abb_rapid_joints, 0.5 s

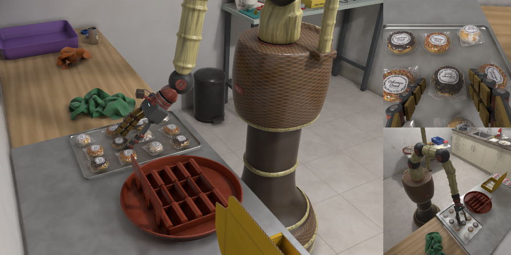R joints -18 38 39 88 45 -34 153, 712 110 33, 69 -19 -70, -11 -98 16, 73. Torso joints 343. Base. Camera 980 1226 778, -36 -77 -53, -91 43 -1
MoveAbsJ [-18.2,38.3,38.7,88.1,44.8,-33.8,152.8], vmax, fine, tool0;
g_MoveTo 73.2;
Set_torso [342.9];
Set_base [0.0,0.0,0.0];

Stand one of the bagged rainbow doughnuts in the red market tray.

MoveAbsJ [-18.1,38.6,38.8,87.7,44.6,-34.0,153.0], vmax, fine, tool0;
